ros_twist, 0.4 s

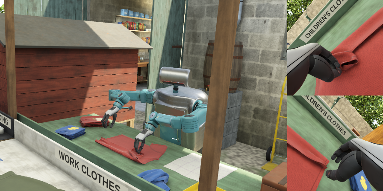R 520 -230 102, 17 1 -98, 98 3 17, 33, tips 15 23 124, 21 71 125, 4 71 125. L 504 61 25, 9 1 -100, -99 -10 -9, 3, tips 16 -41 122, 20 -57 123, 4 -61 124. Base. Camera 1667 1258 718, -68 -70 -20, -72 69 6

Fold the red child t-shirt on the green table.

right_twist: {linear: {x: 0.000, y: 0.000, z: 0.000}, angular: {x: 0.00, y: 0.00, z: 0.00}}
right_gripper: {position: 0.033}
right_thumb: {thumb_x: 0.000, thumb_y: 0.000, thumb_z: 0.000}
right_index: {index_x: 0.000, index_y: 0.000, index_z: 0.000}
right_middle: {middle_x: 0.000, middle_y: 0.000, middle_z: 0.000}
left_twist: {linear: {x: -0.011, y: 0.001, z: -0.002}, angular: {x: 0.01, y: -0.05, z: 0.00}}
left_gripper: {position: 0.000}
left_thumb: {thumb_x: 0.002, thumb_y: -0.033, thumb_z: -0.013}
left_index: {index_x: 0.000, index_y: 0.026, index_z: -0.007}
left_middle: {middle_x: 0.000, middle_y: 0.014, middle_z: -0.004}
cmd_vel: {linear: {x: 0.000, y: 0.000}, angular: {z: 0.000}}
